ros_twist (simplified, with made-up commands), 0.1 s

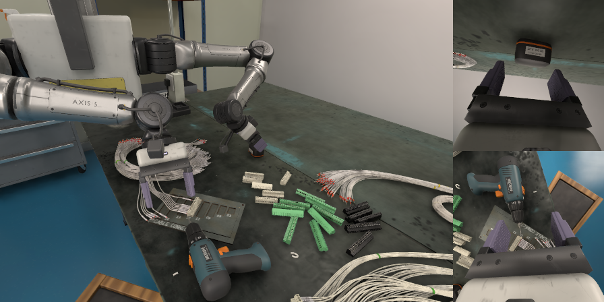R 537 183 135, 54 5 -84, 10 -99 0, 76. L 241 522 60, -6 66 -75, -100 -9 0, 80. Base. Camera 925 167 465, -81 29 -51, 32 95 2

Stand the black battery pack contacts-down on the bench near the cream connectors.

right_twist: {linear: {x: 0.000, y: 0.000, z: 0.000}, angular: {x: 0.00, y: 0.00, z: 0.00}}
right_gripper: {position: 0.076}
left_twist: {linear: {x: 0.109, y: 0.057, z: 0.106}, angular: {x: 0.00, y: 0.00, z: 0.00}}
left_gripper: {position: 0.080}
cmd_vel: {linear: {x: 0.000, y: 0.000}, angular: {z: 0.00}}
